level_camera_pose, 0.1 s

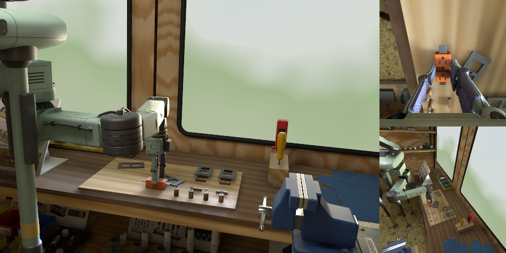R -93 478 1179, 0 100 0, 24 0 97, 32. Base. Camera 529, 1 24 97, 100 -4 0
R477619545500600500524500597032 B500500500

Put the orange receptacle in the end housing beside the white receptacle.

R477619545500600500524500597023
